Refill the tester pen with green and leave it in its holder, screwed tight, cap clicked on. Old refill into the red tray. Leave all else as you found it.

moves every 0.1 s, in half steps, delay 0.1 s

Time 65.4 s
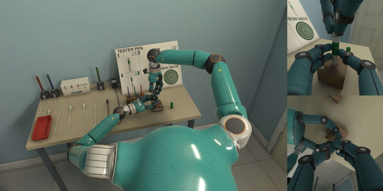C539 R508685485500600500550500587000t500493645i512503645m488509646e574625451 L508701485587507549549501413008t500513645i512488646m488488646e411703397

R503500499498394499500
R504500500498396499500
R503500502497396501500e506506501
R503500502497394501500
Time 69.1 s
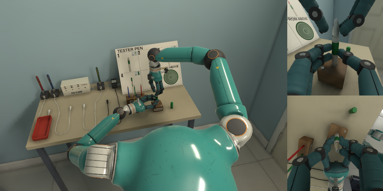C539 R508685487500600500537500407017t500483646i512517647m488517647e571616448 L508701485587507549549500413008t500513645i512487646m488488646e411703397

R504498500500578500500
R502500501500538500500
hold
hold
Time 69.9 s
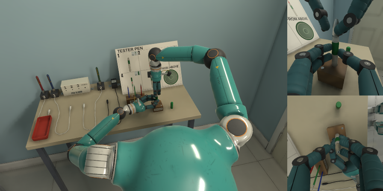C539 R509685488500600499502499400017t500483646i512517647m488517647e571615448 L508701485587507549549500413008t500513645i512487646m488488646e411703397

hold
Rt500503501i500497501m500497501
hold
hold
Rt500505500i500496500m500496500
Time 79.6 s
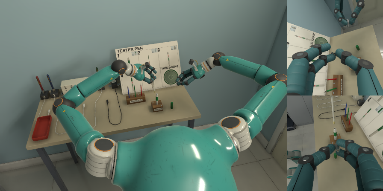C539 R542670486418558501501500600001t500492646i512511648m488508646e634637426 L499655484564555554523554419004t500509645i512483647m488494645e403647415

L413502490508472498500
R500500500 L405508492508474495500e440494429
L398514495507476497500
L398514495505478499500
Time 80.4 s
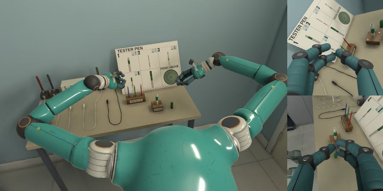C539 R542670486418558501501500600001t500492646i512511648m488508646e634637426 L457660482543546578550559437003t500509645i512483647m488494645e381644383

L400514496504480498500
L398514495507480497500
L397514490507478497500
L397512485505478499500
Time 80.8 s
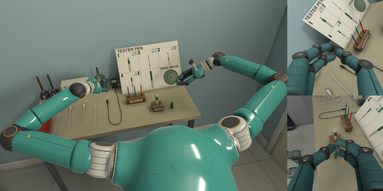C539 R542670486418558501501500600001t500492646i512511648m488508646e634637426 L434663481531541586561560449003t500509645i512483647m488494645e378638366

L401512483505480499500
L400514480504480498500
L399514477504480498500
L401514478505480499500
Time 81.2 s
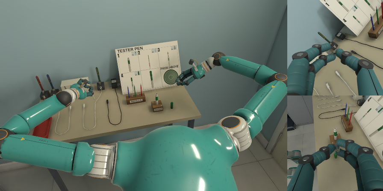C539 R542670486418558501501500600001t500492646i512511648m488508646e634637426 L408666476516537591570561463003t500509645i512483647m488494645e379627353

L399514477507480497500e508480463
L405512480505480496500e502500466
L413510481504482498500e500510469
L433510483503486499500e498514476
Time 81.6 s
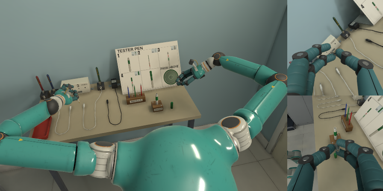C539 R542670486418558501501500600001t500492646i512511648m488508646e634637426 L390667472506534594575561474003t500509645i512483647m488494645e380625346

L447508487503488499500e496520484
L441508486503488499500e496520479
L429510483504486498500e497522477
L416512478504484498500e498528476
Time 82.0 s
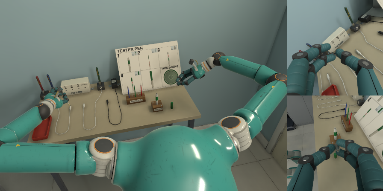C539 R542670486418558501501500600001t500492646i512511648m488508646e634637426 L376669468497531595577561482003t500509645i512483647m488494645e380629341

L409512474505482499500
L402512472505480499500
L401512471504480498500
L405516469504482498500
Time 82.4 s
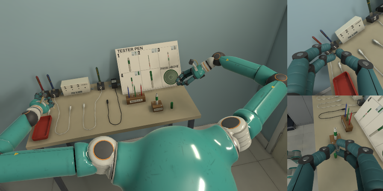C539 R542670486418558501501500600001t500492646i512511648m488508646e634637426 L353672462483528595580560497003t500509645i512483647m488494645e380636337

L422526475505486499500
L445538483503488499500
L475528492
L492510498500498500500
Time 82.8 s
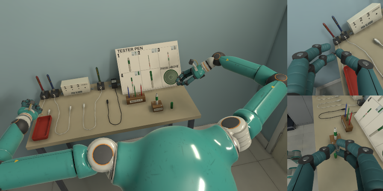C539 R542670486418558501501500600001t500492646i512511648m488508646e634637426 L343678458477526594581559503003t500509645i512483647m488494645e379644335

hold
hold
hold
hold
L503500499
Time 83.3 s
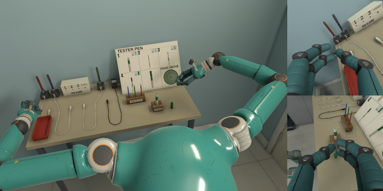C539 R542670486418558501501500600001t500492646i512511648m488508646e634637426 L343679458477526594581559503003t500509645i512483647m488494645e379644335

hold
hold
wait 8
L500498500
Le501506498
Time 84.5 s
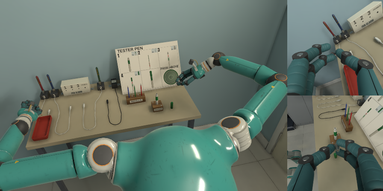C539 R542670486418558501501500600001t500492646i512511648m488508646e634637426 L343678458477526594581559503003t500509645i512483647m488494645e379644335

L500508500502502501500
L498534499503508499500e498482520
L496550495501512498500e495450536
L492556490500510500500e495440544
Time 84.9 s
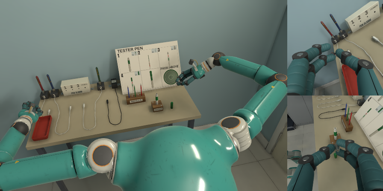C539 R542670486418558501501500600001t500492646i512511648m488508646e634637426 L344683458483527595581558498003t500509645i512483647m488494645e379642337

L487554483499506502500e496454537
L494544475495502501500e500478512
L503534467489498498500e504492486
L507534460483496497500e505490480
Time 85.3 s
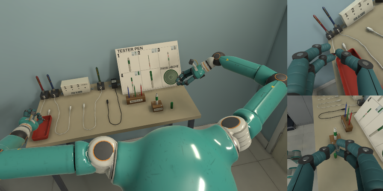C539 R542670486418558501501500600001t500492646i512511648m488508646e634637426 L343694451484532593581558494003t500509645i512483647m488494645e379636340

L509532466481494496500e506490478
L509526477483494497500e504496486
L508520486487494499500e503502488
L505520487489494498500e502504489
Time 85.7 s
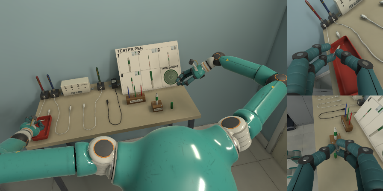C539 R542670486418558501501500600001t500492646i512511648m488508646e634637426 L345700446481543588583556491003t500509645i512483647m488495644e380635336

L505518487489494498500e500506488
L507518488488494497500e504492500
L510520492488494497500
L509522493489494498500e501464526
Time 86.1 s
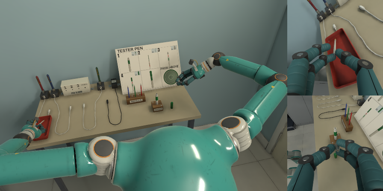C539 R542670486418558501501500600001t500492646i512511648m488508646e634637426 L346703444479550584584553489001t500508645i512483647m488496644e380633336

L509522493489492498500t500502501m500498502e501468529
L509522493488492497500t500502501m500497502e502474524
L506520494489496498500e500484519
L502508497496498500500e500492507
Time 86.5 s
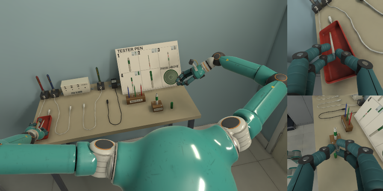C539 R542670486418558501501500600001t500492646i512511648m488508646e634637426 L348708442476557579585551489003t500509645i512483647m488495645e380627342

hold
L500500500
hold
hold
hold
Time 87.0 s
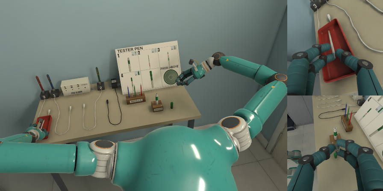C539 R542670486418558501501500600001t500492646i512511648m488508646e634637426 L348708442476557578585551489003t500509645i512483647m488494645e380627342

L498500499
hold
hold
hold
Lt500511500i500499500m500487501
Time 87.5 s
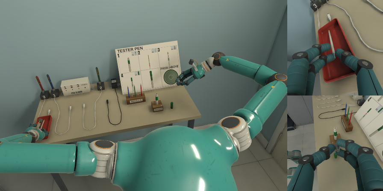C539 R542670486418558501501500600001t500492646i512511648m488508646e634637426 L348708442476557578585551489004t500509645i512483647m488494645e380627342

Lt500515500i500494500m500483501
hold
Lt500508500
Lt500506500
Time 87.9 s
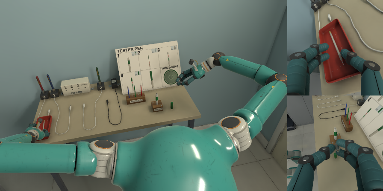C539 R542670486418558501501500600001t500492646i512511648m488508646e634637426 L348707442475557579585551489027t500522645i512477647m488478646e380627342

hold
Lt500505501
hold
L501502498497500501500
L501500498492500498500
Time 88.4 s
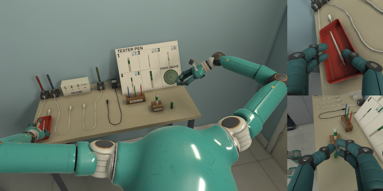C539 R542670486418558501501500600001t500492646i512511648m488508646e634637426 L347707442475557578585551489030t500525645i512477647m488477646e381627342

L500496500490502497500
L498490499489502498500
L500488500489502498500t500499500
L500490500489502496500t500498500
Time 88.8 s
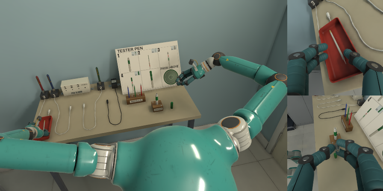C539 R542670486418558501501500600001t500492646i512511648m488508646e634637426 L347706442478564574586548484032t500527646i512477647m488477646e382621345

L501490503489502496500
L501486503486502496500t500498500
L503482502482504494500
L509478505479506492500e519468530
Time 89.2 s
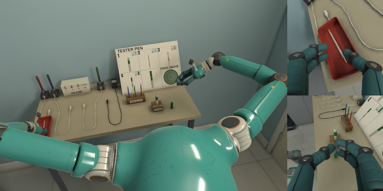C539 R542670486418558501501500600001t500492646i512511648m488508646e634637426 L348703442481572567587543477030t500524646i512477647m488477646e385614351

L522472511481508493500e517474522
L535466516484510495500e515478514
L554460523490514497500e514478504
L571460529499516497500e510482494
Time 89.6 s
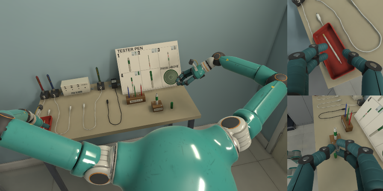C539 R542670486418558501501500600001t500492646i512511648m488508646e634637426 L358694446490580559586536465030t500524646i512477647m488477646e389609354

L583458533505518499500
L586460535505520499500
L589464539508520498500
L590470540508520498500
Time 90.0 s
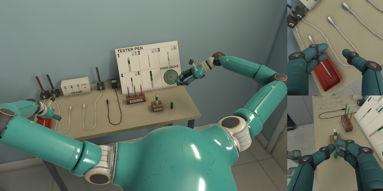C539 R542670486418558501501500600001t500492646i512511648m488508646e634637426 L375687453499578563581538456030t500524646i512477647m488477646e392605354

L589480541508520498500
L590486544508520498500
L590490544509520496500
L591490543509520496500
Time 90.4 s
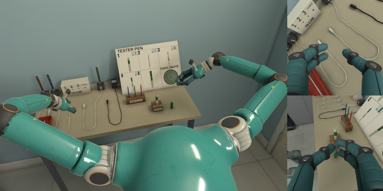C539 R542670486418558501501500600001t500492646i512511648m488508646e634637426 L395683463509574567574539446030t500524646i512477647m488477646e393604359

L594490542508522498500e508500537
L596490543510522499500
L594492542510520499500
L591490538508520498500
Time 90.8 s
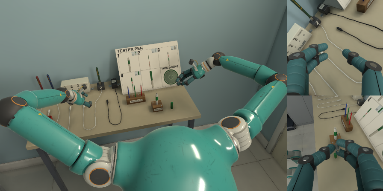C539 R542670486418558501501500600001t500492646i512511648m488508646e634637426 L419681474522569569564543437030t500524646i512477647m488477646e396604368

L594488537509522496500
L594490537509522496500
L596490538508520498500
L595488536508520498500
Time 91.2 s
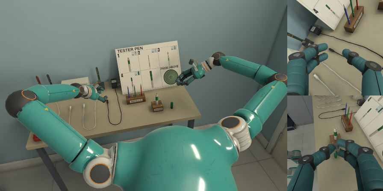C539 R542670486418558501501500600001t500492646i512511648m488508646e634637426 L438679481533564569556546431030t500524646i512477647m488477646e399605378

L597488532511522497500
L595490531511522497500e512526547
L590496533508520498500e514530550
L580504534507516497500e519530551
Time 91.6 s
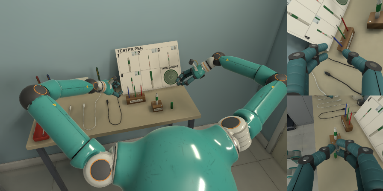C539 R542670486418558501501500600001t500492646i512511648m488508646e634637426 L459677489545559567545550426030t500524646i512477647m488477646e403610389

L563510531505512499500e511538544
L543518526503508499500e496554535
L532518524503504499500e484574530
L519512518e484562519
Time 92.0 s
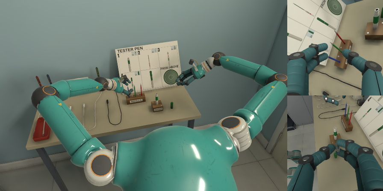C539 R542670486418558501501500600001t500492646i512511648m488508646e634637426 L471681495550558565540551424030t500524646i512477647m488477646e403621398

L504504509e490532506
Le496508500
hold
hold
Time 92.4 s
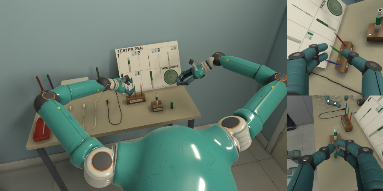C539 R542670486418558501501500600001t500492646i512511648m488508646e634637426 L472681496550557565540552424030t500524646i512477647m488477646e402626399

L495486492
L486460480
L478442471
L477438468
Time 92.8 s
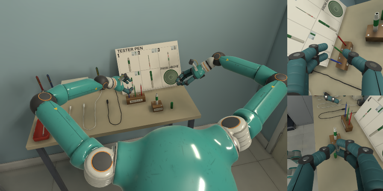C539 R542670486418558501501500600001t500492646i512511648m488508646e634637426 L468672491550557565540552424030t500524646i512477647m488477646e399623394

L484456476
L493482491
hold
hold
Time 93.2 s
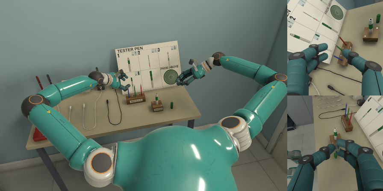C539 R542670486418558501501500600001t500492646i512511648m488508646e634637426 L467668489550557565540552424030t500524646i512477647m488477646e396622390

hold
hold
L493496500502498501500
L483492501502498504500
L469486500503496507500
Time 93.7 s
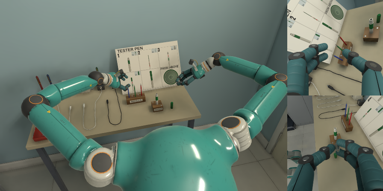C539 R542670486418558501501500600001t500492646i512511648m488508646e634637426 L465667489549557566540552425030t500524646i512477647m488477646e396621389

L456482499503492507500
L447476499505490508500
L434470498506490510500e486484464
L424468494506488510500e488482462
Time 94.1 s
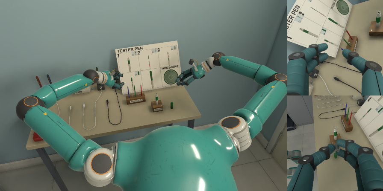C539 R542670486418558501501500600001t500492646i512511648m488508646e634637426 L453662489540557571542558430030t500524646i512477647m488477646e393619383

L415464491507484511500e483486455
L408462487507482511500e479494450
L404464482507482509500e478498447
L399464477506480506500e478502443
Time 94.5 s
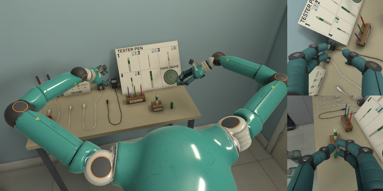C539 R542670486418558501501500600001t500492646i512511648m488508646e634637426 L435655487528556578545564437030t500524646i512477647m488477646e388617372

L398466472506480506500e476510442
L396474468504480505500e474522442
L401482467504480500500e476530446
L409494465504480498500e476538451
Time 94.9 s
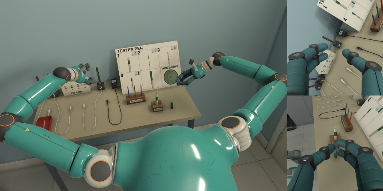C539 R542670486418558501501500600001t500492646i512511648m488508646e634637426 L409648480513553584553568449030t500524646i512477647m488477646e383621359

L420502466501482494500e476548458
L430512470500484493500e477554468
L441524474501486491500e480560474
L462528482500490488500e482564483
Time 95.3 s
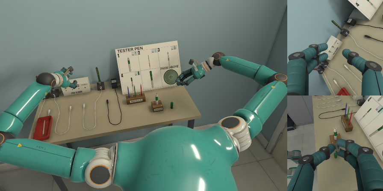C539 R542670486418558501501500600001t500492646i512511648m488508646e634637426 L394650473506552585562565456030t500524646i512477647m488477646e378633351

L475540487498494487500e485570494
L492540498498498487500e489570507
L506544506495500488500e491570518
L521540512497504489500e497564524
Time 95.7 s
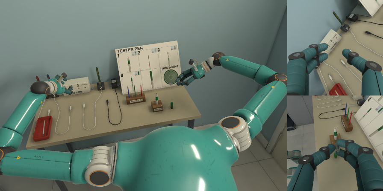C539 R542670486418558501501500600001t500492646i512511648m488508646e634637426 L391658472508553585569559457030t500524646i512477647m488477646e375649352

L532540517497506489500e500562528
L543534521497508489500e504556537
L548530524496510491500e506550541
L553524524497512493500e508542545
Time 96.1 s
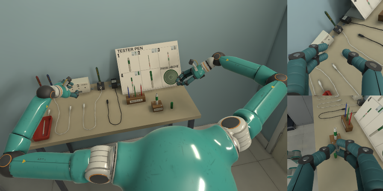C539 R542670486418558501501500600001t500492646i512511648m488508646e634637426 L399666476517554583571552452030t500524646i512477647m488477646e376661360

L554522523499510495500e510538541
L555516521499510495500e511530539
L552510519498510496500e511524537
L545508515498510499500e509518531
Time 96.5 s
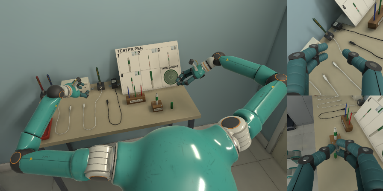C539 R542670486418558501501500600001t500492646i512511648m488508646e634637426 L411671481526554580569548445030t500524646i512477647m488477646e378668369

L537506513498508499500e508514526
L528504507498506499500e506508517
L519502504e505508512
L508500502501502498500e502506504
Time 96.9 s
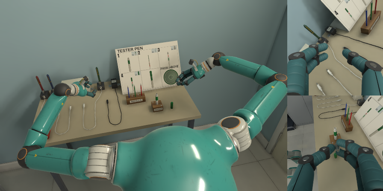C539 R542670486418558501501500600001t500492646i512511648m488508646e634637426 L419672483530555578566547441030t500524646i512477647m488477646e380670373

hold
hold
L500500500
hold
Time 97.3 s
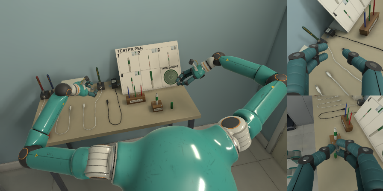C539 R542670486418558501501500600001t500492646i512511648m488508646e634637426 L420672484531555578566547441030t500524646i512477647m488477646e380671373

L521502503501504503500
L559504510500512504500
L584504515500516504500
L590504516501516503500
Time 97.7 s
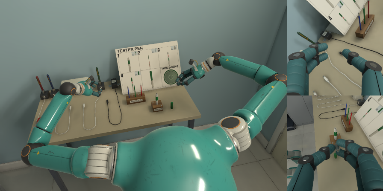C539 R542670486418558501501500600001t500492646i512511648m488508646e634637426 L433673486536556575559549436030t500524646i512477647m488477646e382672379

L591504515501518503500
L591504515501518505500
L590506516501518505500e536516561
L590506516500518504500
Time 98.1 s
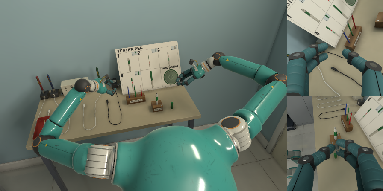C539 R542670486418558501501500600001t500492646i512511648m488508646e634637426 L454674489544557570548551428030t500524646i512477647m488477646e389674392

L585510518501516503500
L574516521501512503500
L560526524499510502500
L546536528
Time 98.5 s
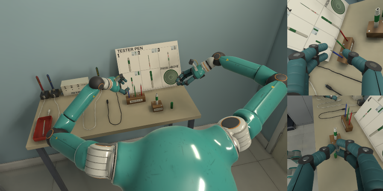C539 R542670486418558501501500600001t500492646i512511648m488508646e634637426 L469678494549558565540551424030t500524646i512477647m488477646e397677403

L530534525500502500500
hold
L502502501
hold
